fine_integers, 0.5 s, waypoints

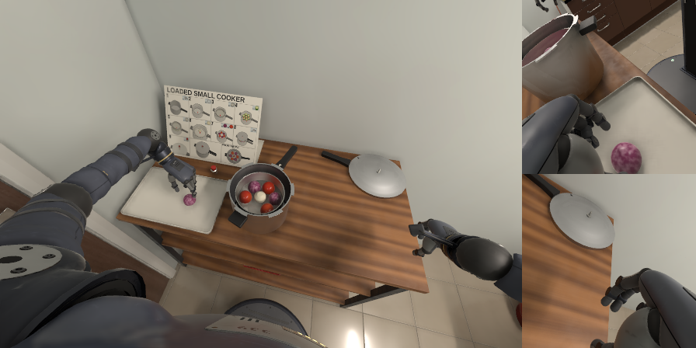R 437 -361 132, -1 0 -100, 96 -27 -1, 42, tips 14 18 124, 24 75 126, 7 76 125, -10 40 66, -21 39 59. L 449 404 66, -17 1 -98, 8 100 0, 38, tips 15 -10 124, 15 -83 126, 6 -43 75, -10 -40 66, -21 -39 60. Base. Camera 122 20 727, 58 16 -80, 26 -96 0
43738,-36106,13192,-24972,-19030,138,4239,1449,1780,12397,2392,7488,12550,655,7551,12508,-982,4011,6578,-2104,3922,5930,44943,40405,6612,-1264,-29649,-72,3769,1481,-1044,12426,1463,-8311,12561,649,-4317,7450,-1013,-3993,6598,-2144,-3870,5975,0,0,0

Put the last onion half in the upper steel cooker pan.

43748,-36097,13187,-24971,-19030,140,4216,1461,1780,12399,2390,7494,12548,650,7491,12503,-987,4002,6577,-2077,3926,5936,44948,40454,2026,-1370,-29649,-102,3791,1488,-1082,12422,1455,-8250,12537,648,-4312,7455,-1020,-3994,6614,-2092,-3871,6003,1,2,4
